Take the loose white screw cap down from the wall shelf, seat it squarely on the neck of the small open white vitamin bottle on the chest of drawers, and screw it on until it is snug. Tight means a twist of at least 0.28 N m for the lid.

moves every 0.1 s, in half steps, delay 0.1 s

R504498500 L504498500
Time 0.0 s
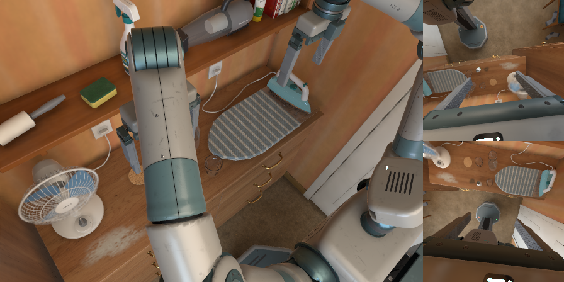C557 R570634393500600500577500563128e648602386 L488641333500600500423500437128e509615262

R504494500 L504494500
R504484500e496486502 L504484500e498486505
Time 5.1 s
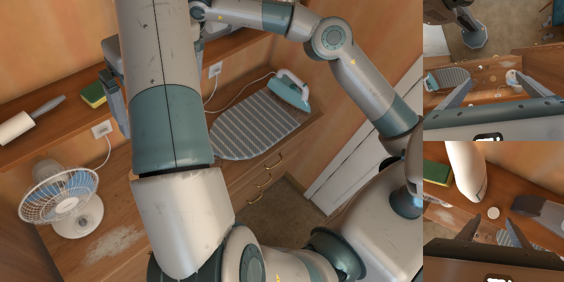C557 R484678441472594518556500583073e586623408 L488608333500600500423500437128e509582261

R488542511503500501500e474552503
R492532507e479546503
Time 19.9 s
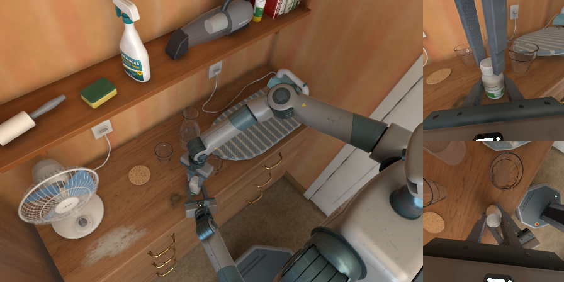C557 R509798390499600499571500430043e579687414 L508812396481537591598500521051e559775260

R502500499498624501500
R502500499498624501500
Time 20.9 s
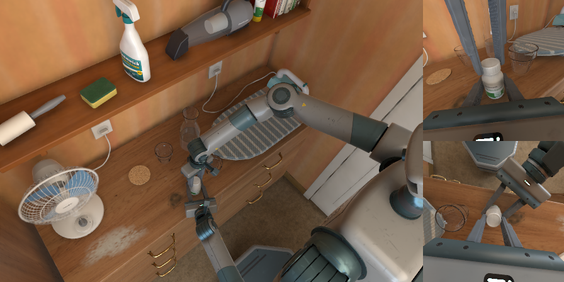C557 R509798391499600501414500449043e579687414 L508812396481537591598500521051e559775260

R504500498498620501500
R504500498499598503500 L503498501
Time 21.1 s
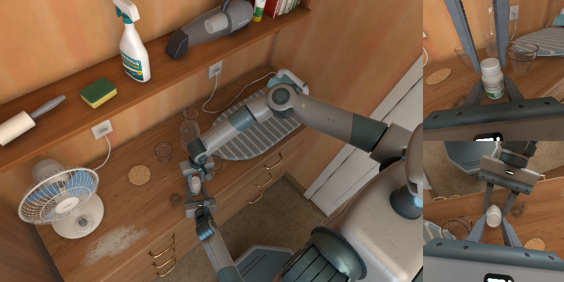C557 R509798391499600502402500482043e579686414 L508812396481537591598500521051e559775259

R504500498499572503500
R504500498498544501500
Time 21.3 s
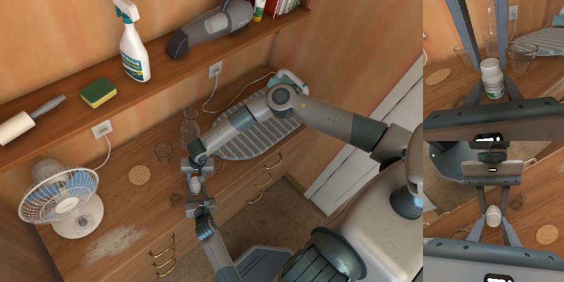C557 R509798391499600502400499505043e579686414 L508812396482537591598500520051e558775259

hold
hold
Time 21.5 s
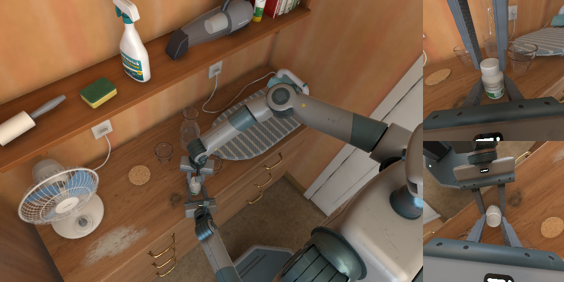C557 R509798391500600501401500513043e579686414 L508812396482537591598500520051e557775259

hold
hold
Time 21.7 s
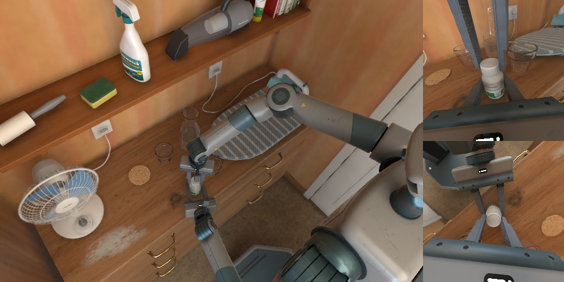C557 R510798391500600501401500514043e579686414 L508812396482537591598500520051e558775259

R501500497501502502524 L500498500500496500539
hold
hold
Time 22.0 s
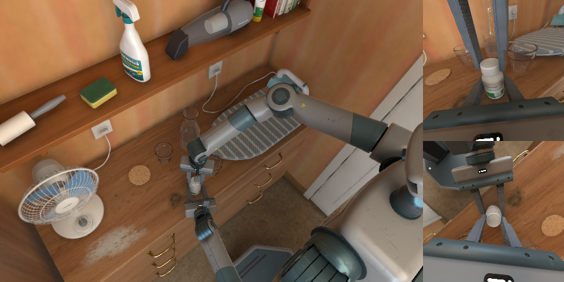C557 R509798391499600502401499514066e578686413 L508812396482537591598500520072e558775259

hold
hold
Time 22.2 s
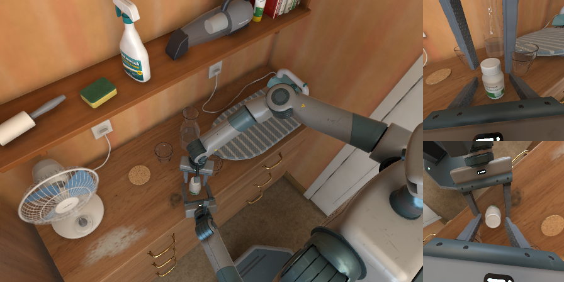C557 R509799391499600502401499515067e578686413 L508812396481537591598500521090e559775260

L504498500
R503488501 L506494490
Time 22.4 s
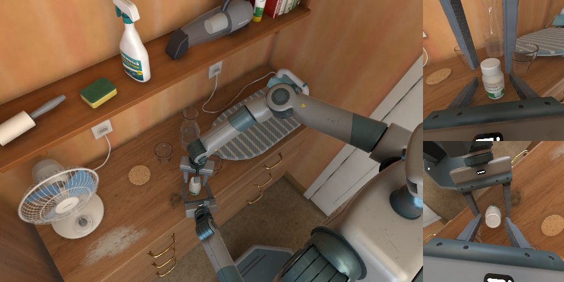C557 R509799391499600502401499515067e578686413 L508812396480537591598500521090e559775260

R504472500 L509490475
R506446499 L514482451
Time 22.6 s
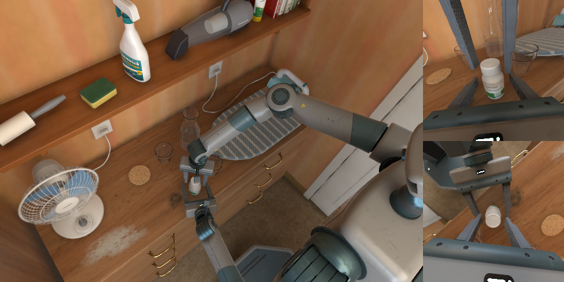C557 R509798391499600502401499515067e579685414 L509812396480537591598500521090e560775258

R511420494 L519476430
R516400487 L520470416
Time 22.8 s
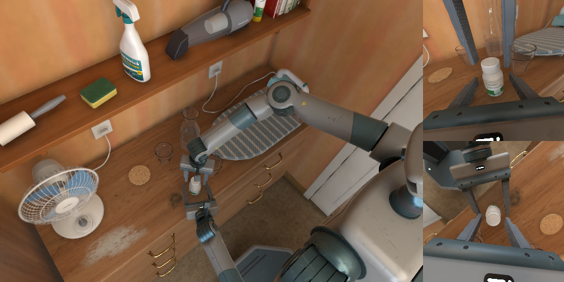C557 R509793391499600502401499515067e579680416 L509810391480537591598500521090e562774253

R525392475 L522468408
R527400471 L523468410
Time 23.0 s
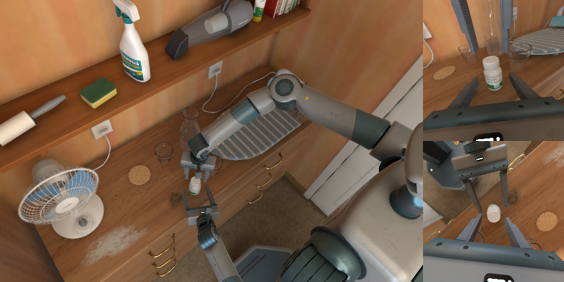C557 R511785390499600502401498515067e580673418 L511808384480537591598500521090e564772245

R527418474 L522468412
R520446482 L520472425
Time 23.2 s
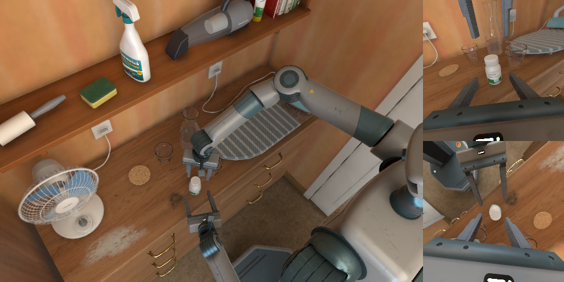C557 R513775386498600502401498515067e581667419 L513805374480537591598500521090e566770238

R511470491 L515478441
L510486460
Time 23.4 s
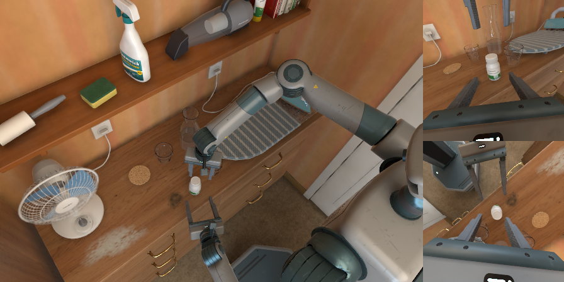C557 R514772385499600502401498515067e582664419 L514803369480537591598500521090e567768232

R504496500 L507492480
hold
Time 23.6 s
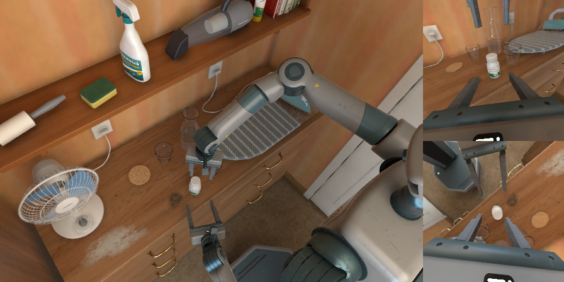C557 R514771385499600502401499515067e582664420 L515802366480537591598499521090e567767230

hold
hold
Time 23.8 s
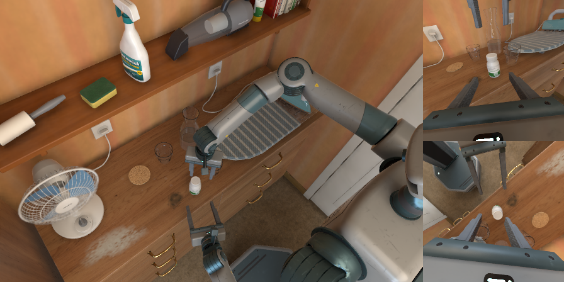C557 R515771385499600502401499515067e582664420 L515802366480537591598500521090e567767229

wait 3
L504498498
hold
hold
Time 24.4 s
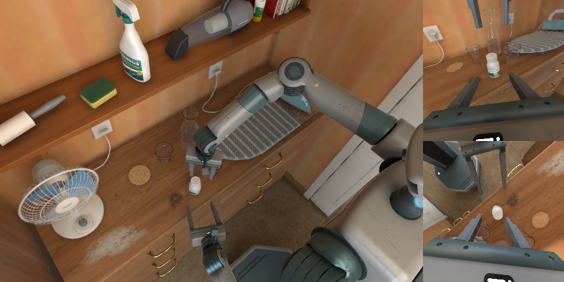C557 R514771385499600502401499515067e582664420 L515802365480537591598500521090e567767229

hold
hold
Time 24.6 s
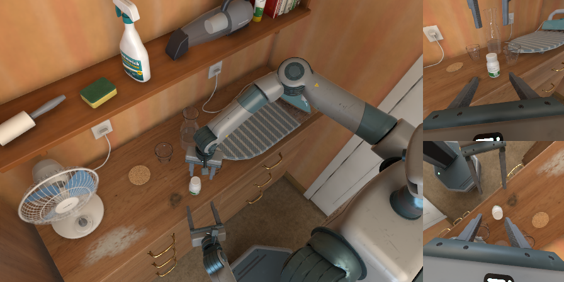C557 R515771385499600502401499515067e582664420 L515802365480537591598500521090e567767229

hold
hold
